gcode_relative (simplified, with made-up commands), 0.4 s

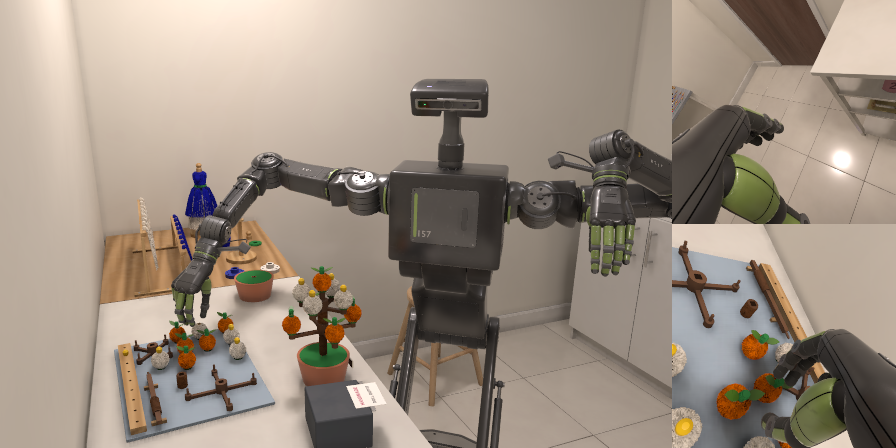R 363 -558 95, 6 -2 -100, 99 -13 6, 36, tips 15 21 125, 24 72 125, 6 73 125, -10 41 65, -21 39 59. L 316 324 330, 0 0 -100, -100 0 0, 96, tips 15 12 123, 21 -106 124, 4 -106 125, -13 -107 122, -28 -104 102. Base. Camera 1459 177 721, -91 -31 -29, -32 95 -1

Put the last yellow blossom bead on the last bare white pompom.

T1 G91 G1 X37.5 Y-55.0 Z-0.7 A1.0 B0.3 C-14.6 S36.1
T1 M100 (ring) 0.0 -0.2 1.2
